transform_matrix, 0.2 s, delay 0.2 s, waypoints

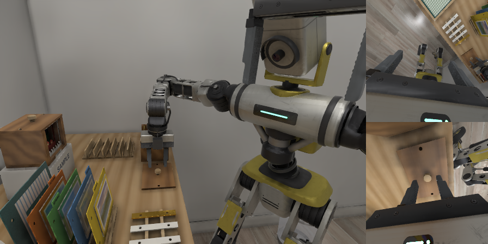R 273 -312 53, 0 0 -100, -83 55 0, 44. L 382 130 415, 0 0 -100, 0 -100 0, 110. Base. Camera 656 228 448, -64 -69 -33, -74 67 4
right matrix: -0.551 -0.835 -0.001 0.273 -0.835 0.551 0.005 -0.312 -0.004 0.003 -1.000 0.053; gripper: 0.044
left matrix: 1.000 0.000 0.001 0.382 0.000 -1.000 -0.001 0.130 0.001 0.001 -1.000 0.415; gripper: 0.110
base: 0.000 0.000 0.000

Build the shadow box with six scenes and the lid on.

right matrix: -0.549 -0.836 0.005 0.271 -0.836 0.549 0.003 -0.312 -0.005 -0.002 -1.000 0.022
left matrix: 1.000 0.000 0.001 0.382 0.000 -1.000 0.000 0.130 0.001 0.000 -1.000 0.415
base: 0.000 0.000 0.001
